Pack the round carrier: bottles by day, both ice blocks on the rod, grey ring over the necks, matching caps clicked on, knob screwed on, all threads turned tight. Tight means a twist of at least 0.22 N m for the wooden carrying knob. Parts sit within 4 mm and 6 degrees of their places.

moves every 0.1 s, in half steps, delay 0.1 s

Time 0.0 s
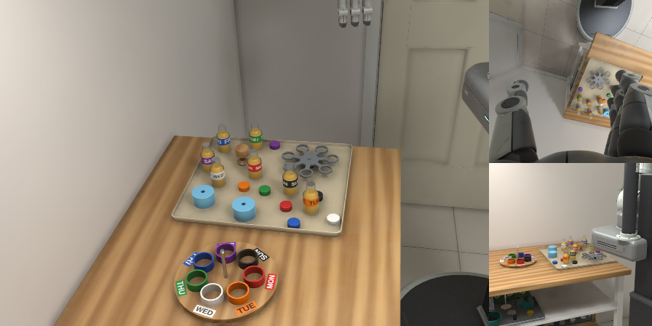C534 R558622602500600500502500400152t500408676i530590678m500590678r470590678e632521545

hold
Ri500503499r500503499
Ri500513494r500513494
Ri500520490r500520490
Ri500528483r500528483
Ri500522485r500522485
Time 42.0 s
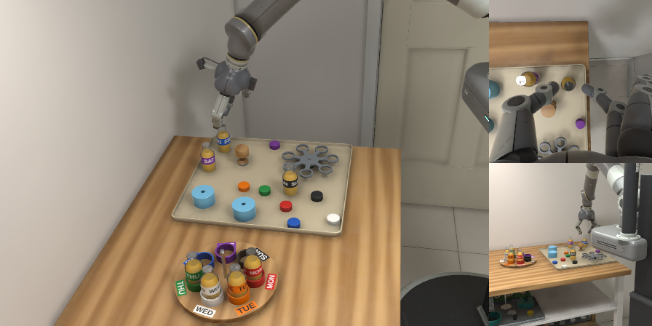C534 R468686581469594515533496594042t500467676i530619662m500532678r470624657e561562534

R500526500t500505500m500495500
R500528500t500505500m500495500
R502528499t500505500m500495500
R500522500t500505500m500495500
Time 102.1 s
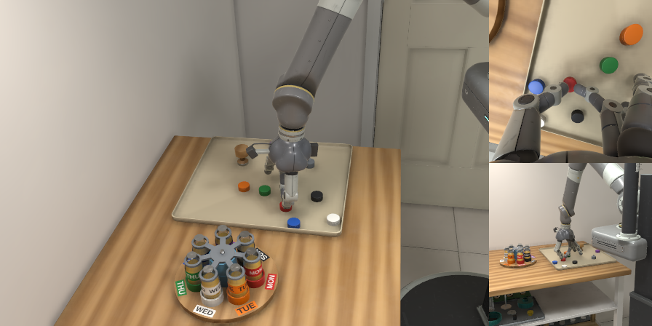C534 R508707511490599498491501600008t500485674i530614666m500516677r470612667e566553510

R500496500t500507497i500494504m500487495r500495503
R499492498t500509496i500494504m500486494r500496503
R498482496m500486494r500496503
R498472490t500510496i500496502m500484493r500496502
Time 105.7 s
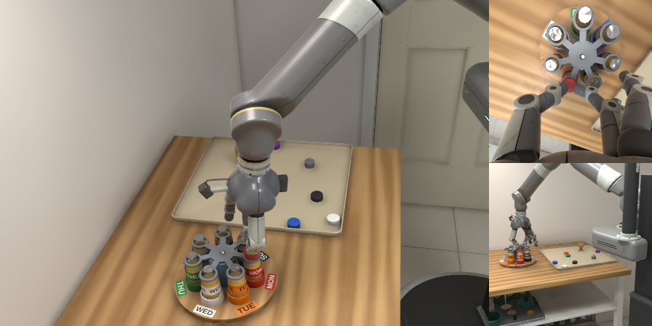C534 R487685450490599496483502599008t500484675i530595676m500515677r470596676e571559478

R500492500t500493500i500517491m500503499r500517491
R500488500t500484501i500524485m500515501r500522486
R501478502t500483501i500520487m500518502r500520486
R501470506i500514489m500514502r500513490
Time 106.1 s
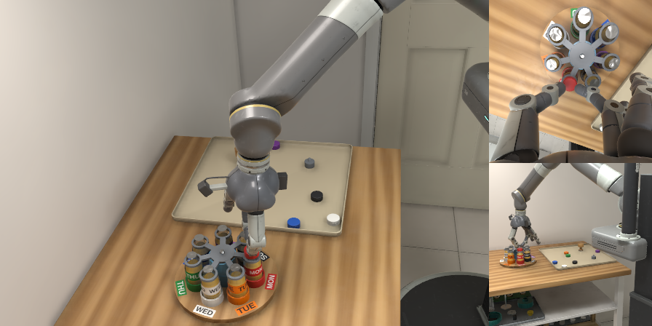C534 R488683450490599497483502599023t500476675i530614665m500522677r470613666e571559478

R498464529500508500500t500494500r500509493
R496464557500514500500m500501500
R494484582500520500500
R493506594500524500500
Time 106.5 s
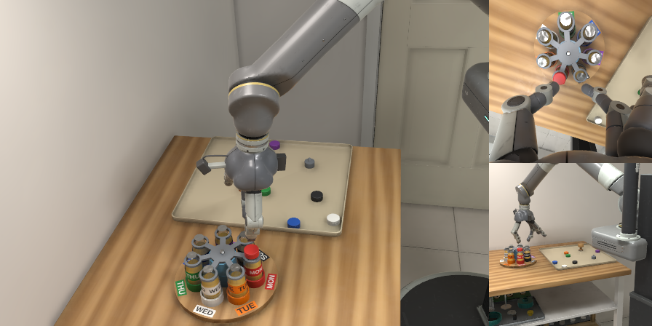C534 R487676459489599497490502599041t500467676i530624657m500531678r470625657e574554482

R493522598499524498500
R492528596500524500500
R494534596500524500500
R494536596500522500500
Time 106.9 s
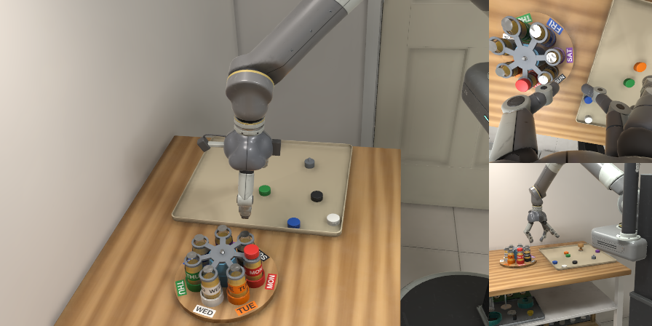C534 R486681480489599499509502600041t500467676i530624657m500531678r470625657e572552488

R492536596500524500500
R494536596502524499500
R493536594503522501500
R492536592501522502500
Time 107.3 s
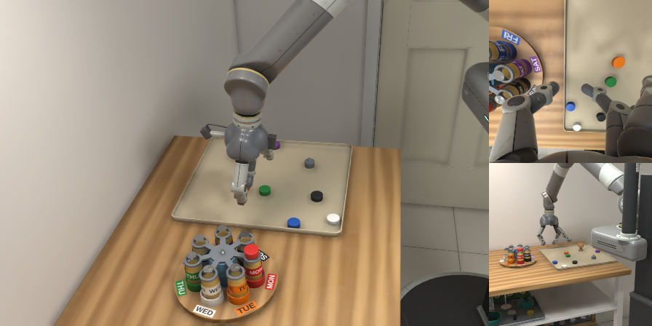C534 R484689502490599501527502596041t500467676i530624657m500531678r470625657e567555495

R494538596500524500500e474522543
R493536594500524500500
R494534587501522502500
R496530577501518502500
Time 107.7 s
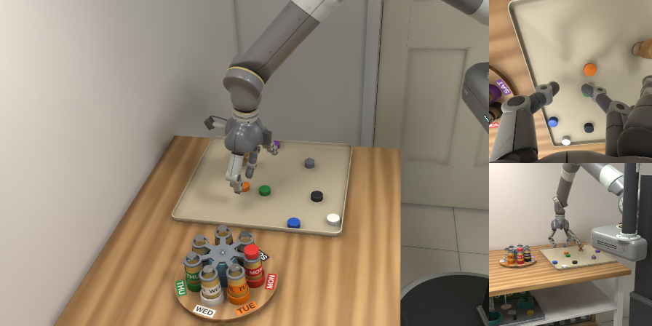C534 R483697522490599503544502590041t500467676i530624657m500531678r470625657e561561504

R498522556500514500500
R497512537500510500500
R499506516
hold
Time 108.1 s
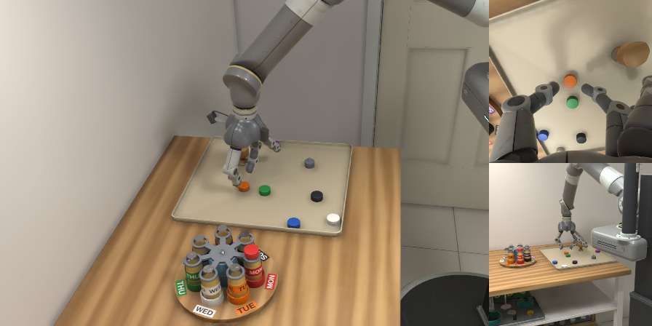C534 R482702533490599504552502585041t500467676i530624657m500531678r470625657e558565509

hold
hold
R500510500t500504500m500496500
R500520500m500495500
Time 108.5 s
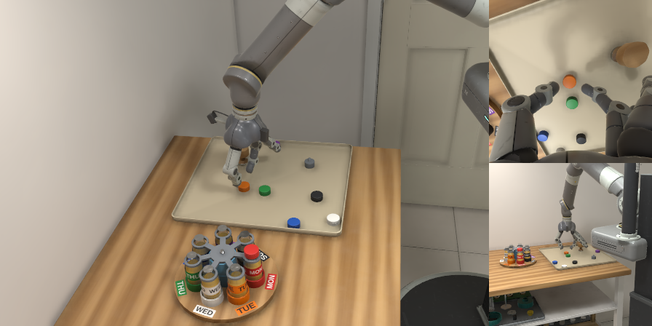C534 R482702533490599504552502585041t500467676i530624657m500531678r470625657e557565510

R500524500t500504500
R500522500t500504500m500495500
R503514501t500504500m500495500
Rt500504500m500495500
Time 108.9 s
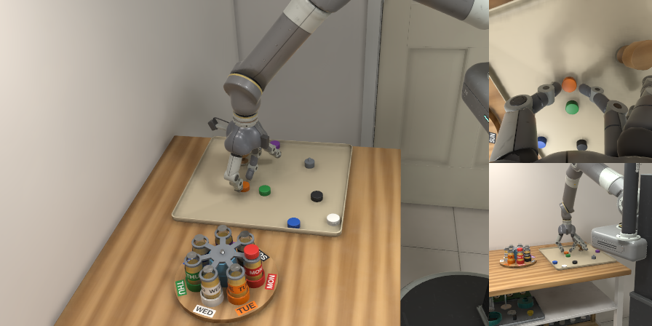C534 R482707533490599504552502585030t500472676i530624657m500525678r470625657e556568510

R500498500t500504500m500495500
Rt500504500m500495500
Rt500504500m500495500
Rt500504500m500495500
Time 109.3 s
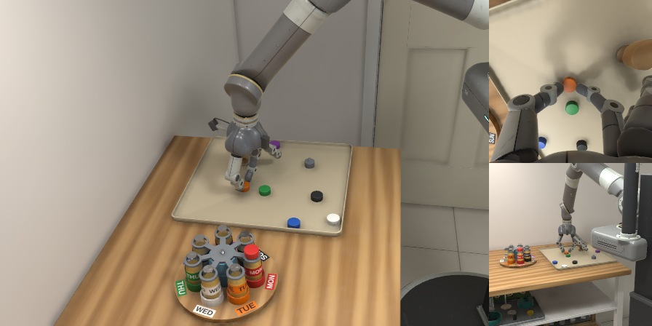C534 R482707533490599504552502585020t500476675i530624657m500519678r470625657e556568510

Rt500504500m500495500
Rt500504500m500500499
Rt500504500m500501500
Rt500504500
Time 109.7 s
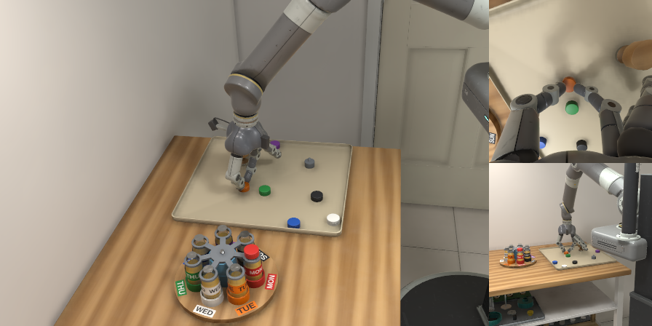C534 R482707533490599504552502585013t500480676i530624657m500517678r470625657e556568510

Rt500504500
Rt500505500
Rt500505500
Rt500505500
Rt500505500
Rt500501500m500499500
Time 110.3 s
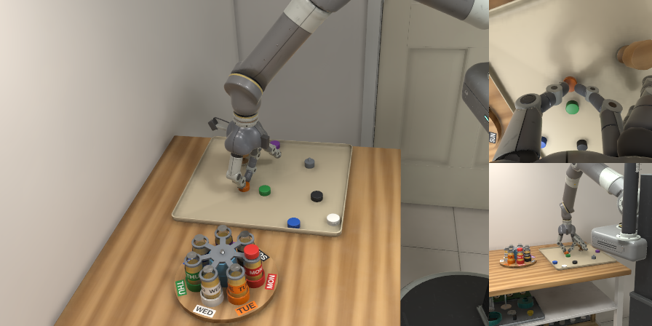C534 R482706533490599504552502585008t500486676i530624657m500518678r470625657e556568510

Rt500506497i500497502m500489496r500498502
Rt500512494i500493505m500480491r500494505
R501504502t500516492i500492506m500474488r500491508
Ri500492506r500492507
Ri500493505m500474488r500492506
Ri500492505r500492506
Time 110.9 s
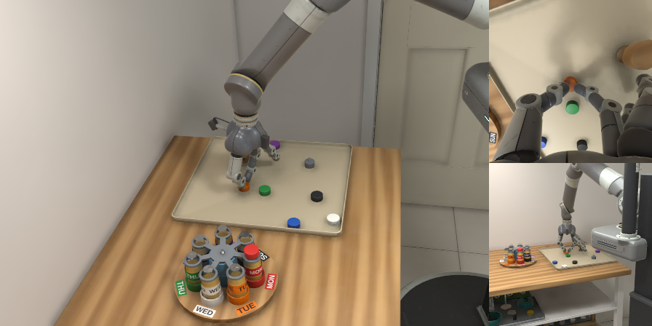C534 R482706533490599504552502585007t500486676i530616663m500517678r470618663e556568510

R501502502i500492505r500494504
R501500502
R501498502i500494504
R500494500i500494503r500502499
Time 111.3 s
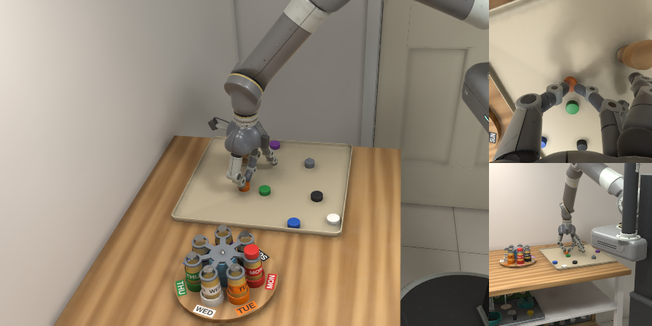C534 R482706533490599504552502585007t500486676i530607669m500517678r470606672e556568510

R499482498i500494503
R500468496500498500500i500495503
R501452478500492500500
R500440453500486500500i500497502
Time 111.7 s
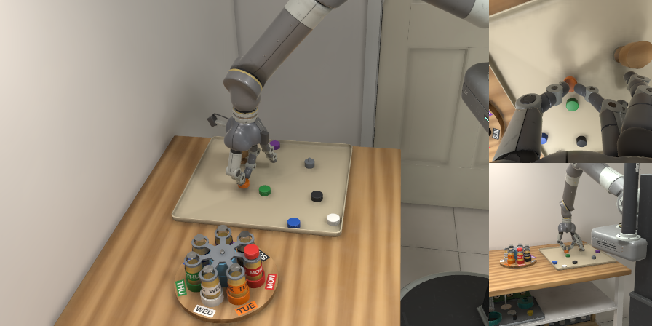C534 R482702533490599504552502586007t500486676i530601672m500517678r470606671e557565510

R498440430500480500500i500495503
R498448415502476499500
R498460406502474499500
R498466402500470500500
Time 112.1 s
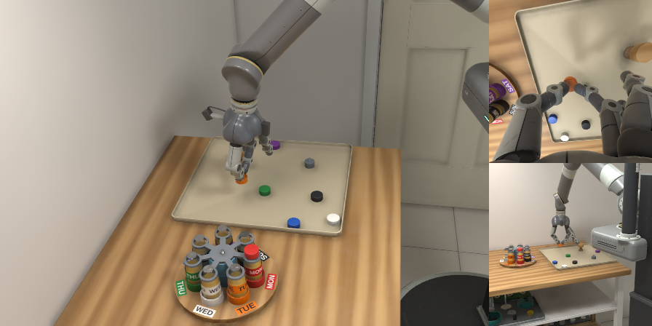C534 R482690519489599503539502592007t500486676i530596675m500517678r470607671e563557503

R497470400499470498500
R497474400499470498500
R497478400500470500500e510496475
R498478397500470500500
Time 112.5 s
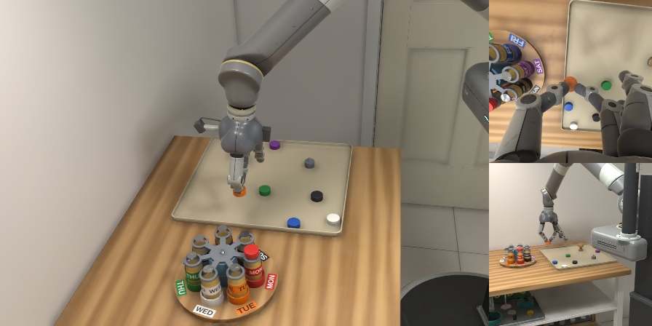C534 R481683497489599501517501599007t500486676i530595676m500517678r470607671e567555495

R497476400500472500500
R497478400499470498500
R497480400499470498500
R498480397498470501500
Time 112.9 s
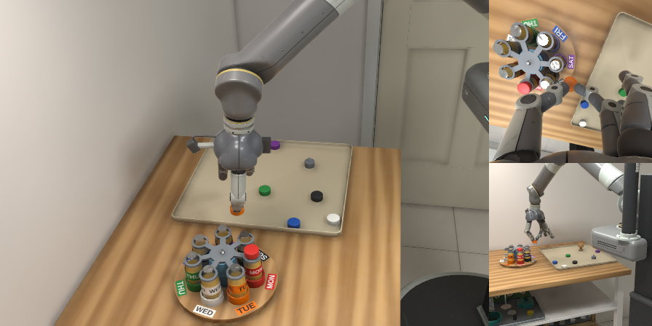C534 R481678474490599498494501600007t500486676i530595676m500517678r470607671e569555489

R498484397498470501500
R497490400500470500500
R498506406500472500500
R498518419498476501500
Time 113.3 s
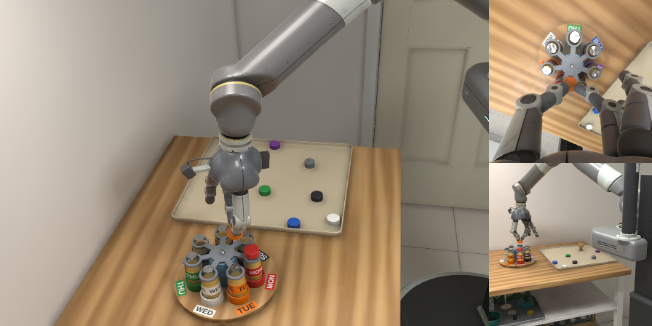C534 R480675451490599496471501596007t500486676i530595676m500517678r470607671e569559482

R498526448498486501500
R499526478498494501500
R500516496
R500504500
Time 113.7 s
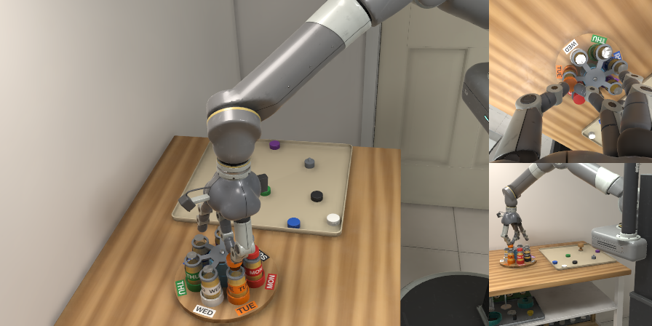C534 R480680439491599495459501591007t500486676i530595676m500517678r470607671e567566477

hold
R500500500500500500500
hold
hold
R501506502
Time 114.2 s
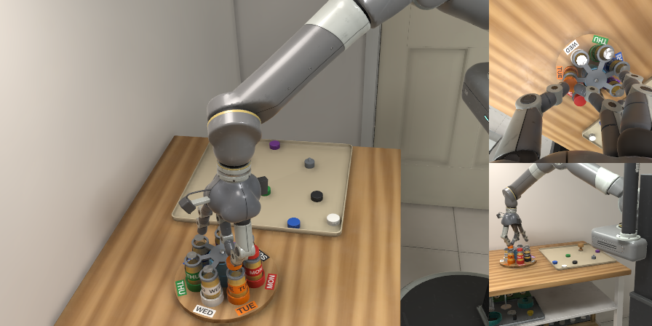C534 R479680439491599494459502591007t500486676i530595676m500517678r470607671e567566477

R502512499
R502516499
R500516500
R500516500
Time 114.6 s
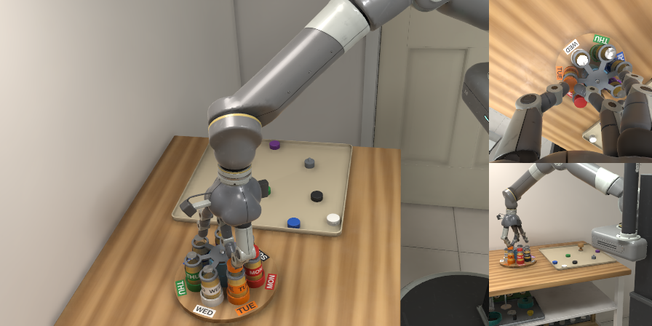C534 R480683439491599494459502591007t500486676i530595676m500517678r470607671e566567477

R500516500
R500516500
R501520502
R501522502
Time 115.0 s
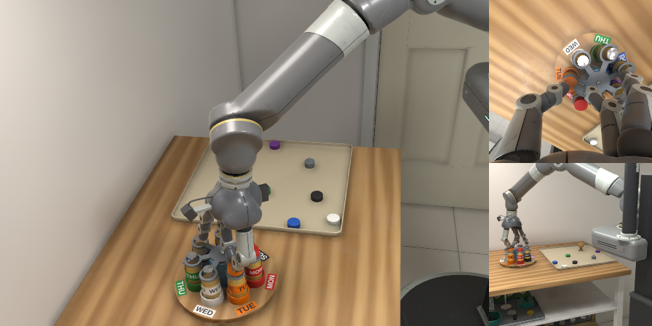C534 R480684439490599494459502591008t500486676i530595676m500517678r470607671e566568476

hold
hold
R500510500t500514494i500502499m500477490r500503498
R500502500t500501497i500514493m500492495r500505496
R500496500t500486500i500523486m500508500r500513490
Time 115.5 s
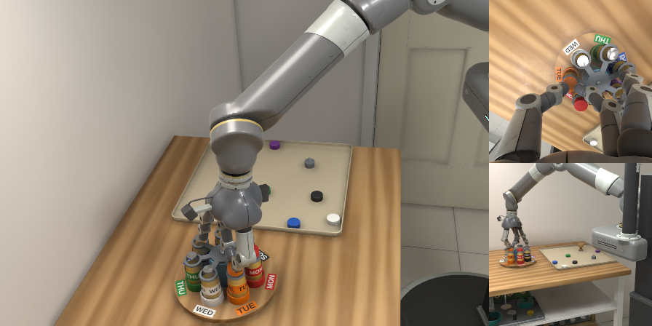C534 R480685439490599494459502591008t500486676i530595676m500517678r470607671e566568476

R503490501t500482500i500522486m500515500
R503478501t500481501i500516489m500518502r500512491
R508472507t500489501i500510492m500510501
R527476529502506499500t500496500
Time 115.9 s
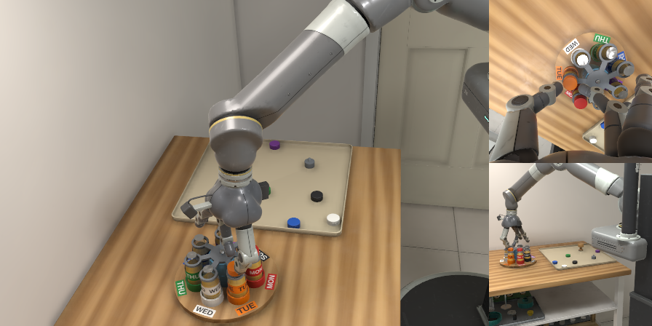C534 R480682439491599494459502591034t500471676i530620661m500528678r470616665e567567477

R549486552501510497500r500505495
R564502567501512497500i500502498r500505496
R570518573501514497500r500505496
R570530573501514497500
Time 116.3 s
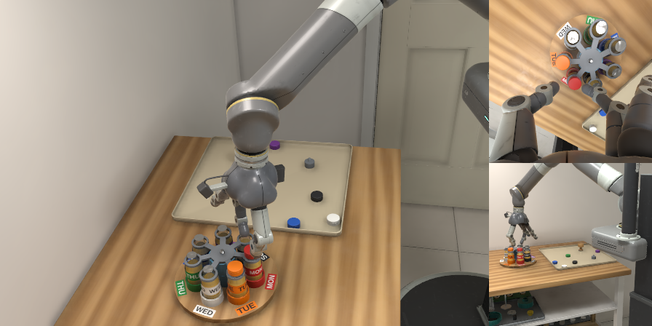C534 R489680449491599495465501594041t500467676i530623658m500531678r470620661e572556481

R570534573503514496500r500503497
R570534573502514495500i500503497
R569534572500514496500
R569534572501514497500e507480530
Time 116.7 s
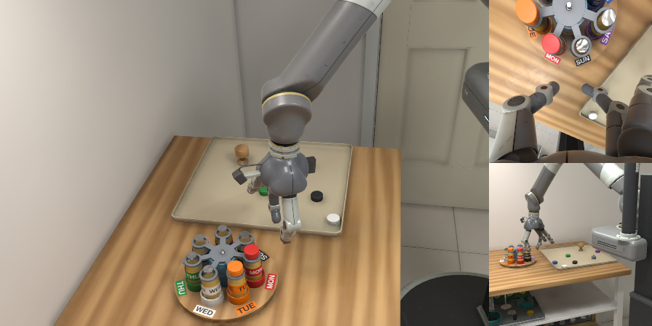C534 R505687465493600497476501597041t500467676i530623659m500531678r470624657e577548486

R571534573503514496500
R571534573502514495500
R569534572500514496500
R564532567501512497500
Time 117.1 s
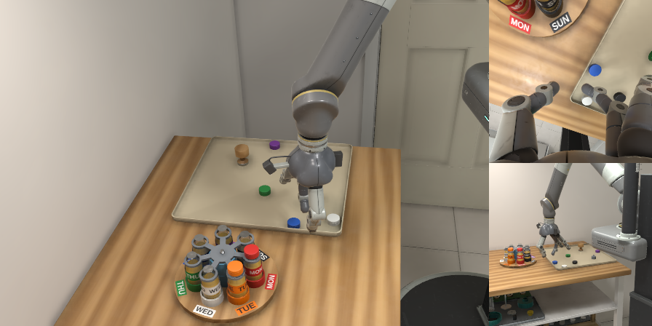C534 R521695481495600498486501599041t500467676i530622659m500531678r470625657e579544492

R560530562501510497500
R544522546501508497500
R526514528501506497500
R512506512
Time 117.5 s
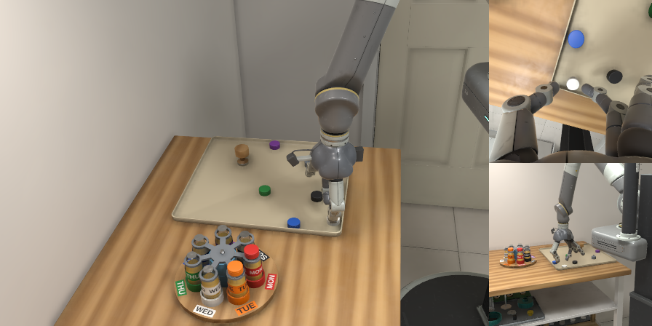C534 R534701494496600498494502600041t500467676i530622659m500531678r470625657e578542499

hold
hold
R500500500
R500502500t500504500i500502498m500496500
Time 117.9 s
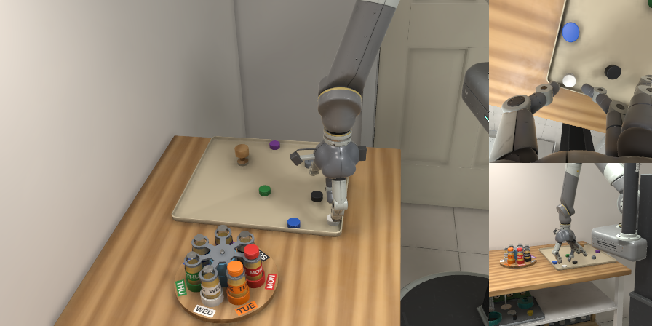C534 R535702496497600499496501600041t500467676i530622659m500531678r470625657e578542499

R500510500t500505500m500495500
R498520501m500495500
R498524501t500505500m500495500
R498520501t500505500m500495500
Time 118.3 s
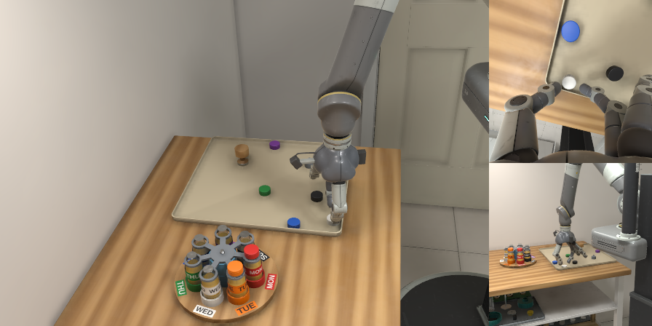C534 R535705496497600499496501600032t500471676i530621660m500527678r470625657e576544499

R502512499t500505500m500495500
Rt500505500m500495500
R500500500t500505500m500495500
Rt500505500m500495500
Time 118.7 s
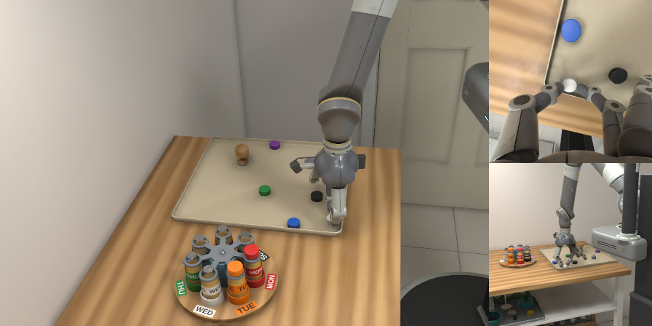C534 R535707496497600499496501600021t500477676i530621660m500521678r470625657e574546499

Rt500505500m500495500
Rt500502499m500495498
Rt500504498i500501499m500492497r500496503
Rt500505498i500499500m500491497r500494505
Rt500505499i500499501r500494505
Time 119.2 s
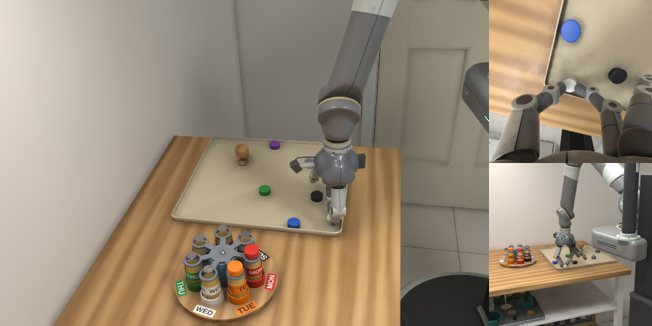C534 R535707496497600499496501600013t500480675i530621660m500517677r470624658e574546499

Rm500493498r500495504
Rt500504499i500501499m500492497r500494505
Rt500504499i500499501m500491497r500494505
Rt500505498i500498502m500490496r500494504
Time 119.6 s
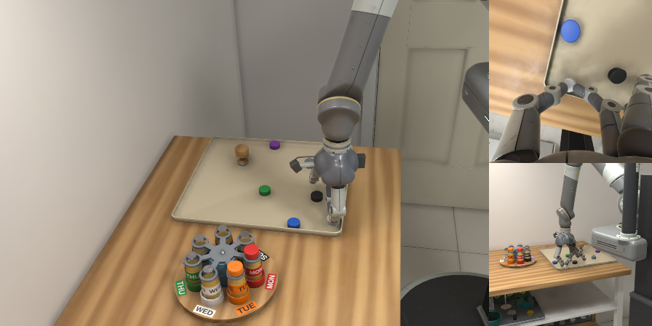C534 R535707496497600499496501600008t500483675i530619662m500515677r470617663e574546499

Rt500506498i500497502m500489495
Rm500487495r500497502
R500500500t500507497i500499501m500486494r500496502
R500498500t500508497i500501499m500485494r500495503
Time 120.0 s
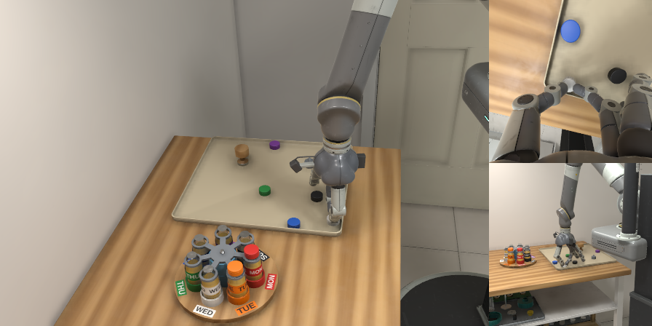C534 R535707496497600499496501600008t500483675i530613667m500514677r470611668e574546499

hold
R500494500t500510496i500501499m500484493r500496502
R500482500t500511495i500501499m500483492r500496503
R499470498t500512495m500482491r500496503
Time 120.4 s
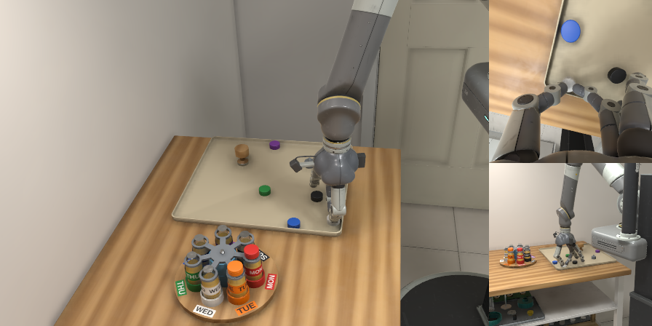C534 R535706496497600499496501600008t500483675i530610669m500514677r470606670e575546499

R489450492i500502499m500480491r500496502
R475432481500498500500t500513494i500502498m500479490r500496502
R457430465500496500500
R444438451500494500500t500515494i500499500m500477489r500496502
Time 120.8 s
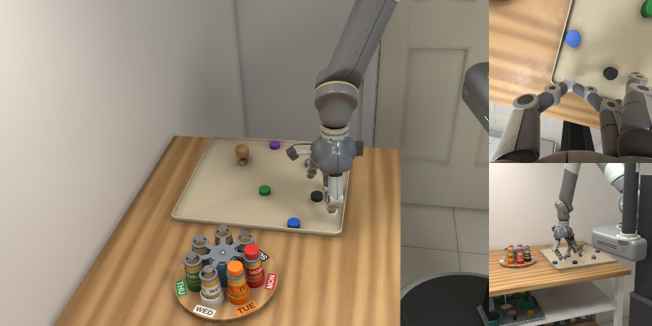C534 R532695494497600498495501600008t500483675i530609670m500514677r470600674e582539498

R432450444500494500500i500494504r500496502
R426460440500494500500i500492505r500496502
R426468440500494500500
R425472438500494500500
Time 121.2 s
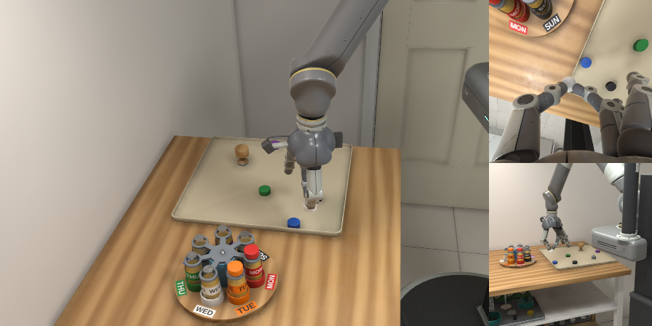C534 R518683482496600498491501600008t500482675i530605672m500513677r470597675e584539493

R424476436500492500500e469534481
R422480437500492500500
R420484438498494501500i500498501r500499500
R423484434498494501500
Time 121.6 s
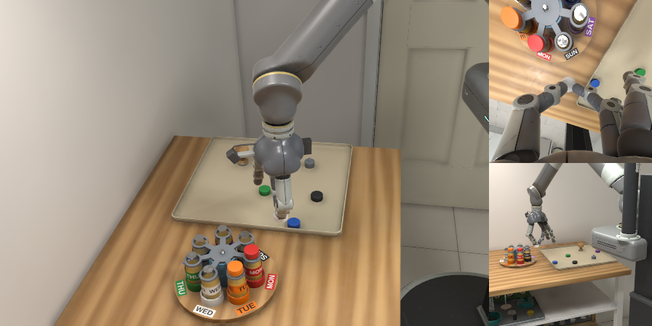C534 R501678468497600499486501599008t500482675i530601674m500513677r470596676e578547488

R424486436499494503500
R422488437499492503500
R423492439498492501500
R423498439498494501500
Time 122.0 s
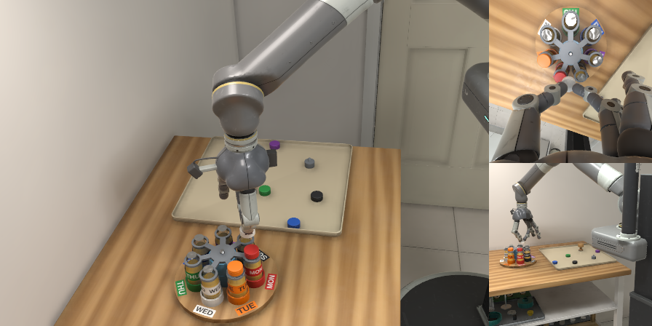C534 R484675454497600498481501598008t500482675i530600675m500513677r470595676e569560482

R430510445499494503500
R440520453499494503500
R461526468
R479528483
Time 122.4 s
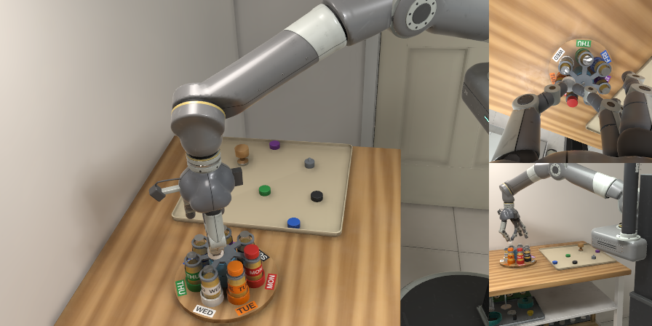C534 R469676442498600498476501597008t500482675i530600675m500513677r470595676e559581477

R491518495
R497506499
hold
hold
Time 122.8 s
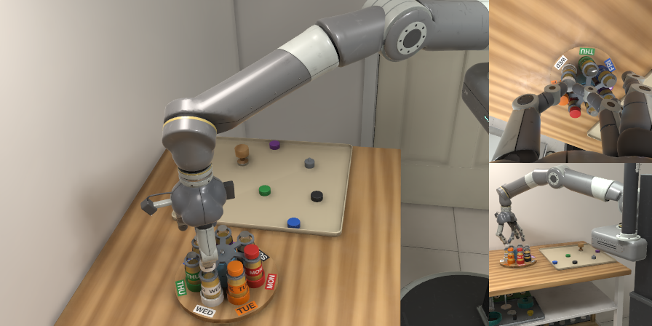C534 R466681439497600498476501597008t500482675i530600675m500513677r470595676e557588476

R500506500
R500512500
R498516501
R498516501
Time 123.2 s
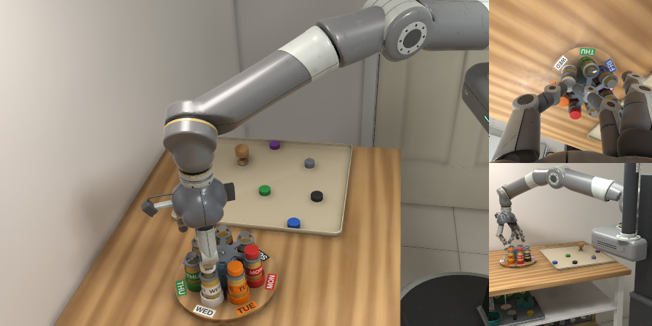C534 R466682439497600498476501597008t500482675i530600675m500513677r470595676e557588476

R500516500
R500516500
R501514502
R501520502
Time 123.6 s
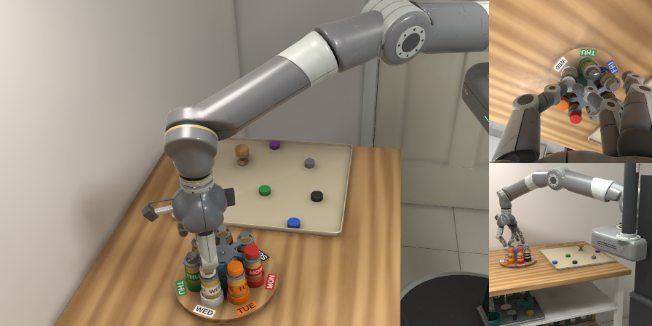C534 R465684439497600497476502597008t500482675i530600675m500513677r470595676e556590476

hold
hold
hold
R500510500t500512495i500501499m500481491r500503499
R500500500t500501498i500511493m500495497r500514493
